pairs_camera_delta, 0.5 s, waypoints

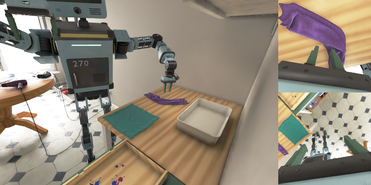R -389 -213 490, -2 91 41, -92 14 -37, 110. L 230 -17 1052, -4 91 42, -96 8 -28, 35. Base. Camera 510, 2 -91 -41

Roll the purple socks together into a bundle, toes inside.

R: position x=+0 y=-1 z=+0 | L: position x=+161 y=-5 z=-23 rotation rx=-0.8 ry=+11.5 rz=+7.6 grip=+7 | base forward=+0 left=+0 turn_left=+0.0
